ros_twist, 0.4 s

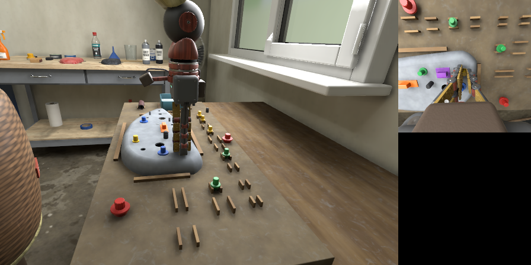R 503 -169 78, 1 0 -100, -39 -92 0, 10. Base. Camera 236 -586 326, 56 73 -39, 81 -59 5

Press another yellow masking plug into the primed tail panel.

twist: {linear: {x: -0.006, y: 0.003, z: -0.015}, angular: {x: 0.00, y: 0.00, z: 0.00}}
gripper: {position: 0.000}
cmd_vel: {linear: {x: 0.000, y: 0.000}, angular: {z: 0.000}}
